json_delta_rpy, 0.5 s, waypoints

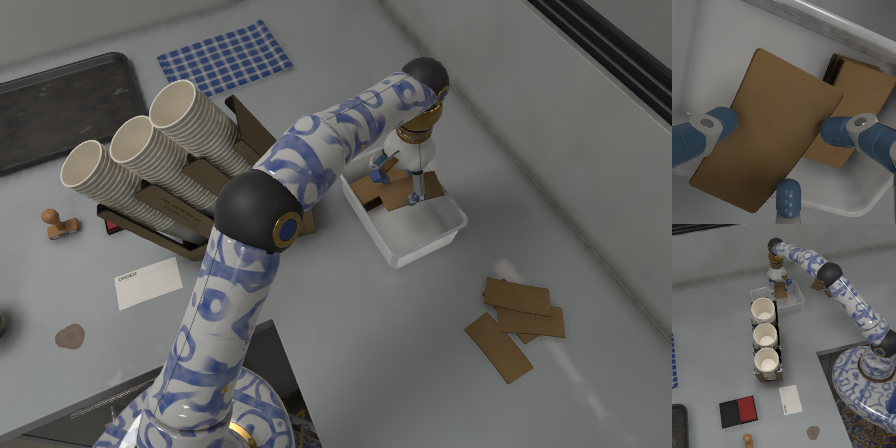R 637 -131 128, 3 2 -100, 78 63 4, 57, tips 0 -42 146, 28 19 145, -28 20 145. Base. Camera 114 -208 831, 48 20 -86, 35 -94 -3

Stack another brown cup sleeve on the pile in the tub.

{"arm": {"position": {"x": 18.2, "y": 63.5, "z": -1.4}, "rotation": {"roll": 1.1, "pitch": -0.8, "yaw": 8.6}, "grip": 0.30, "thumb": {"thumb_x": 0.0, "thumb_y": 9.4, "thumb_z": -1.9}, "index": {"index_x": -3.0, "index_y": -5.2, "index_z": -1.4}, "middle": {"middle_x": 2.9, "middle_y": -5.4, "middle_z": -1.3}}}
